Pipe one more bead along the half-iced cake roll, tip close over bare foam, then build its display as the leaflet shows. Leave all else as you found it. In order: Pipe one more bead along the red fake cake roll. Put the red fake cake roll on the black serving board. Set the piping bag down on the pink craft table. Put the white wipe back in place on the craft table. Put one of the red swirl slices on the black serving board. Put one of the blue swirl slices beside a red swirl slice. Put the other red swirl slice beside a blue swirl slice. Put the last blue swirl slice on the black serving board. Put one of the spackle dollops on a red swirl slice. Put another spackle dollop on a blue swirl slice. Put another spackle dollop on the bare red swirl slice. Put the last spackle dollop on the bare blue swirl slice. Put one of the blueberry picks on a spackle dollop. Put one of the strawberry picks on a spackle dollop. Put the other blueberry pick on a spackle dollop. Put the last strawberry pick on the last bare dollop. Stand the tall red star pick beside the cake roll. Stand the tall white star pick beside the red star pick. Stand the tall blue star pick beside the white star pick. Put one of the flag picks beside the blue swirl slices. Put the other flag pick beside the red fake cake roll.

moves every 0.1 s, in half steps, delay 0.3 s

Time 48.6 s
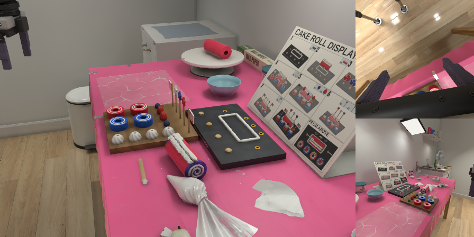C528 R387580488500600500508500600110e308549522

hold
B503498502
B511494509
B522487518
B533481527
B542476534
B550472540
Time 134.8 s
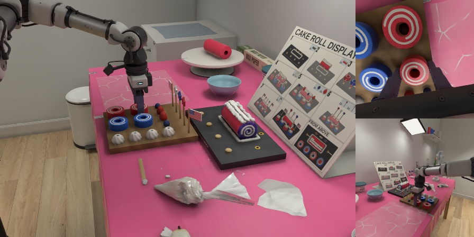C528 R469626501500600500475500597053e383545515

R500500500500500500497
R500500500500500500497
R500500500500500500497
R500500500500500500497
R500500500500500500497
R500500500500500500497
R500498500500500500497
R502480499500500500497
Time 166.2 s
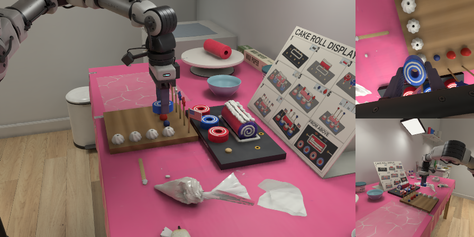C528 R492604460499600500475499597041e416532510

R597478452e592500448
R596492453500500500500e588508445
R588520455e583522447
R578550463e569538456
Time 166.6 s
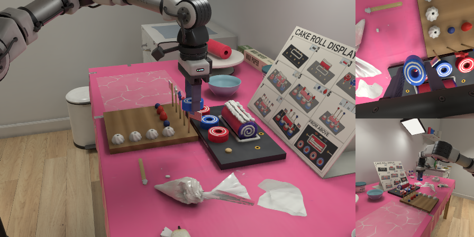C528 R510599451500600500475500597041e435531502

R557578475e552546468
R535590485e536550481
R516580492e517542494
R506560498e508530499
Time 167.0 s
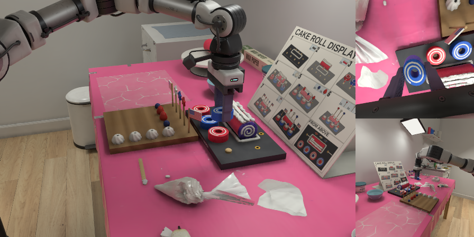C528 R529604442499600500475500597041e452535492

R500532500
R500512500
hold
hold
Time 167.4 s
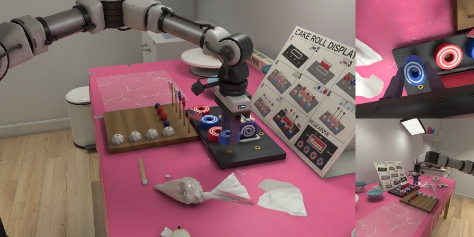C528 R533618440499600500475500597041e458543489

R500514500
R501528502
R498532501
R500524500500500500513
R500514500
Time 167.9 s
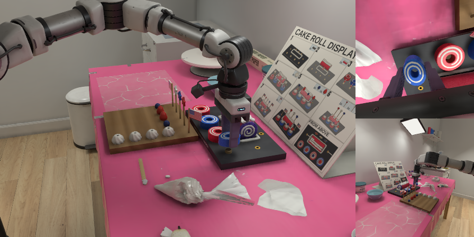C528 R533620440500600500475500597041e458544489

hold
hold
hold
R500502500
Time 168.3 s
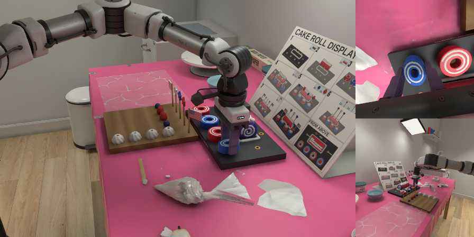C528 R533624441500600500475500597046e459547489

R500504500
R500508500
R500508500500500500510
hold
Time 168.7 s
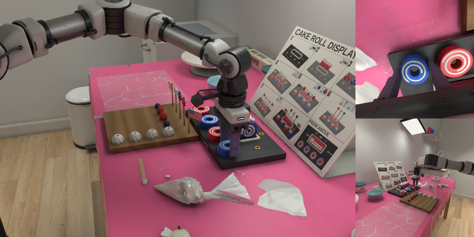C528 R533625441500600500475500597054e459548489

hold
hold
R500496500
R500480500
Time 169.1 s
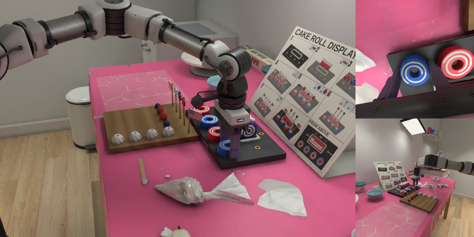C528 R533626441500600500475500597054e459548489

R498458501e492472503
R494428502e487456505
R488406502e481448507
R470402506e469446515
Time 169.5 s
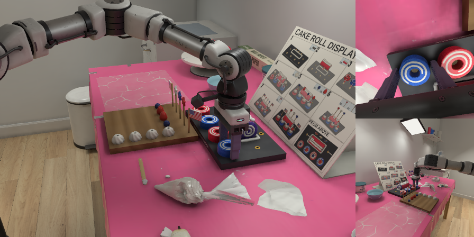C528 R533625441500600500475500597064e459548489

R448414510500500500497e455448527
R425442516e438458540
R408470521e428472547
R398500524e422484549
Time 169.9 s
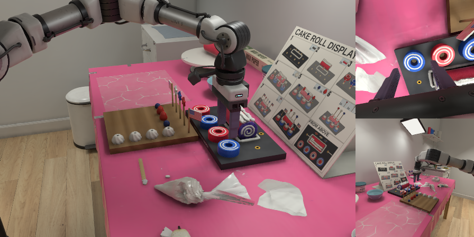C528 R531611441500600500475500597064e455538491

R396520523499500503497e422494548
R396532523e420500544
R397534522498500501497e419502540
R397534522
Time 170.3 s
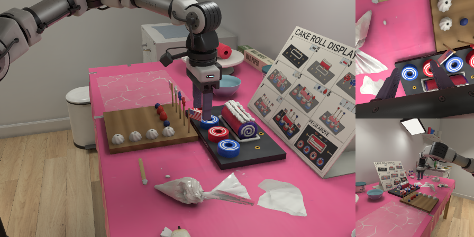C528 R512601445501600501475500597061e440531500

R396534523501500502497
R396534523501500502500
R398534524501500502497e408502523
R400532523e406498517
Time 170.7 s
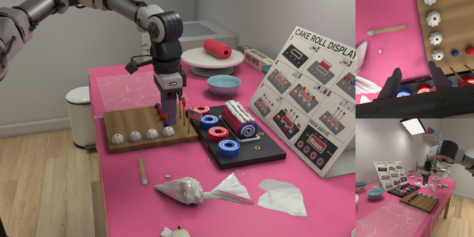C528 R494606449501600500475500597056e424531508

R404530522
R423524517
R447518511
R472510506
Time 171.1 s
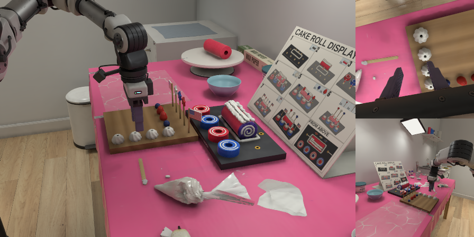C528 R473613453500600500475500597050e405532512

R490504502500500500497
hold
R502500499500500500497
R500500500500500500497
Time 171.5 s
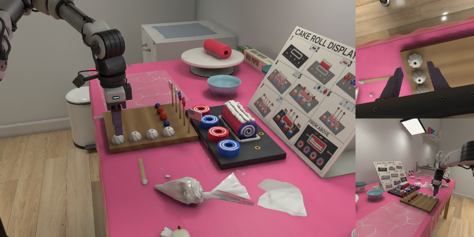C528 R458618456500600500475500597050e393533513

R500500500
hold
hold
R501514502
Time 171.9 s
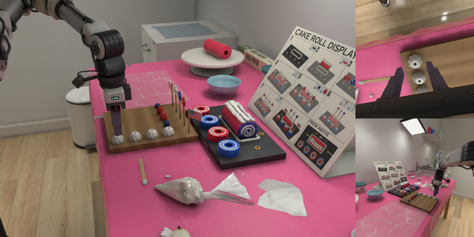C528 R458618456500600500475500597047e393533513

R501526502
R501534502
R500534500e511512502
R500530500
R498522501
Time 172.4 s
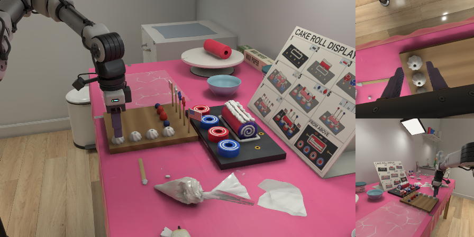C528 R458620457500600500475500597047e393535514

hold
R500504500
hold
R500500500500500500483
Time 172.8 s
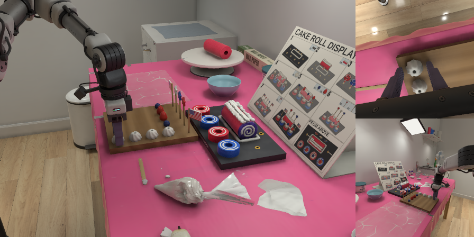C528 R458626457500600500475500597047e395538514

hold
hold
hold
hold
hold
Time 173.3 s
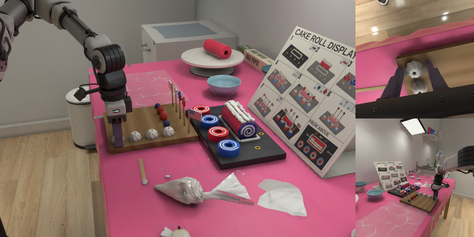C528 R458627457500600500475500597047e395538514

R502490499500500500495
R502470499
R512450509
R530436519
R552436532
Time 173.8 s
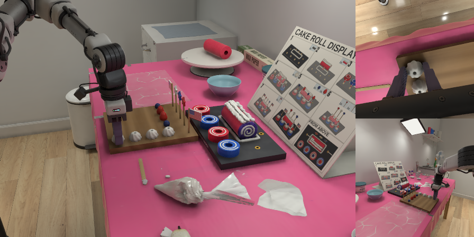C528 R459625457500600500475500597033e395538514

R569440543e521476493
R580448550e530484495
R586452554e538488495
R588456555e545494494
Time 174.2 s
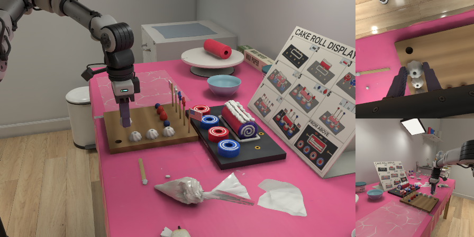C528 R466613461500600500475500597033e394533513

R586458556e549494493
R586460554e550496492
R588460555e554498491
R588464555e559498487
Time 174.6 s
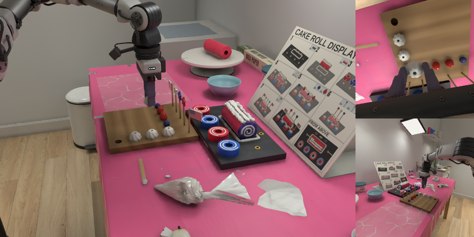C528 R483603472500600500475500597033e401530512

R591468556
R588488555
R580512552
R567546544e558534490
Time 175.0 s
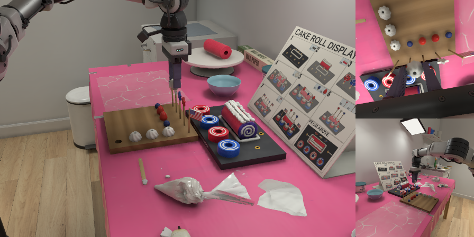C528 R498596482500600499475501597033e413530510

R548574532e540538494
R528582518
R512570509
R503544503
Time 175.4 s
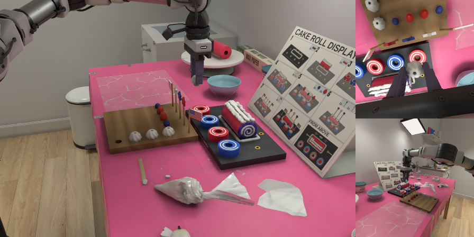C528 R516600493499600499475501597033e425535508

R500520500
hold
hold
R500514500
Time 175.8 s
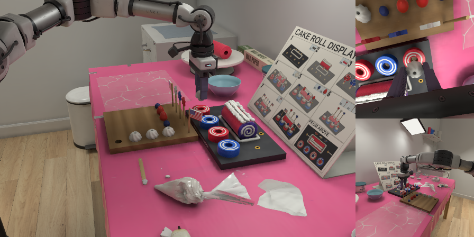C528 R518612495500600500475500597033e429542508

R499526498
R499530498
R499522498
R500518500e504500499
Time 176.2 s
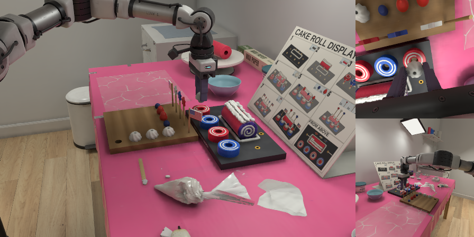C528 R518613495500600500475500597033e429542508

R500518500e504500499
R500518500e504508501
R500520500e503514501
R500514500
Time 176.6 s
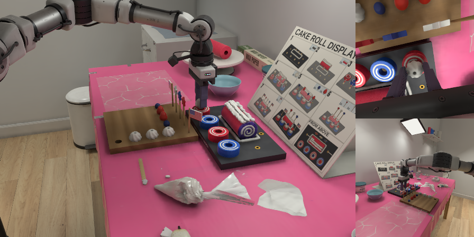C528 R518618495500600500475500597033e430545508

hold
hold
R500502500501502502513
hold
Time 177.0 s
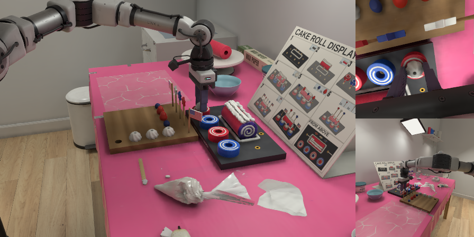C528 R518621495500600500475500597033e430546508

R500502500500500500500
hold
R498496501
R499476498
R497450499
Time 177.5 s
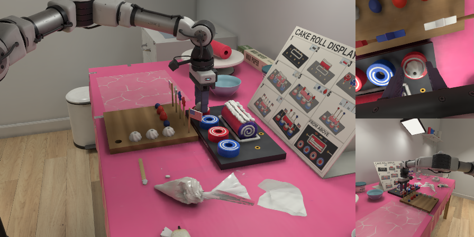C528 R518621495500600500475500597046e430546508

R491418493e487456498
R480402486e476440498
R457406469
R434430454500500500503
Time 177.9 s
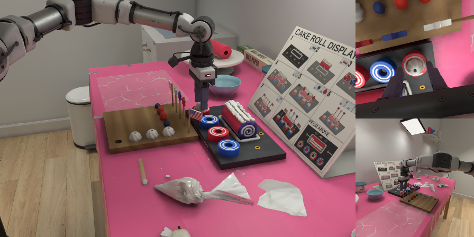C528 R518617495500600500475500597046e429544508

R416466439
R408496433e434474511
R403518431499500503500e438482510
R403530431e442492510
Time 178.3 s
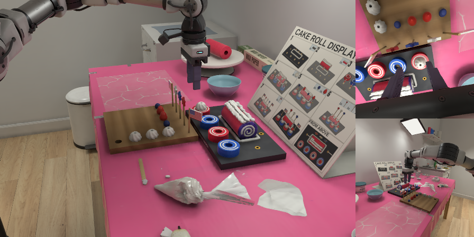C528 R510599489501600500475500597046e422533509

R405538430e447500511
R408542433e452502509
R413552436e462508507
R422562443498500501500e473516508
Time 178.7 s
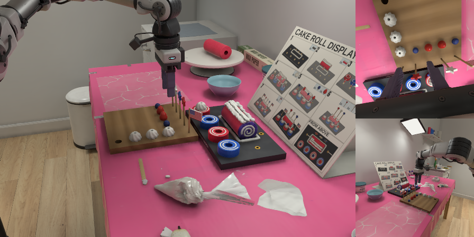C528 R491601475500600501475499597049e409529511

R445562460e488524509
R471552479e500522506
R490532491e506516504
Re503504501
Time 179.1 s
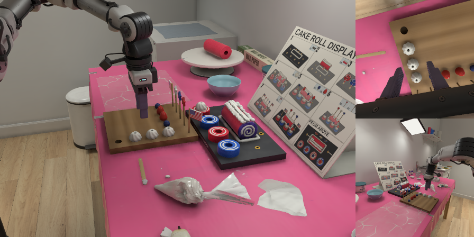C528 R475609464500600501475499597049e401531512

hold
hold
hold
R501514502
